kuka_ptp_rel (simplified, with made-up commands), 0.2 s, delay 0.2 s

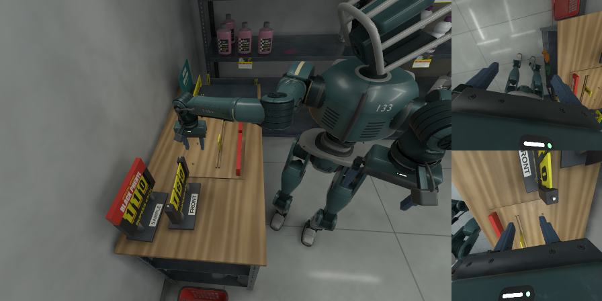R joints 110 -10 101 102 72 79 65, 370 -491 246, 1 0 -100, 45 -89 0, 50. L joints 128 26 -99 93 -55 97 -113, 409 79 419, 0 0 -100, 0 -100 0, 110. Torso joints 479. Base. Camera 772 -80 863, -54 -36 -76, -50 87 -5

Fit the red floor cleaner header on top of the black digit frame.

R: PTP_REL {A1 0.71, A2 0.33, A3 0.45, A4 8.60, A5 1.61, A6 -2.93, A7 -8.42}
R: GRIP(61.3)
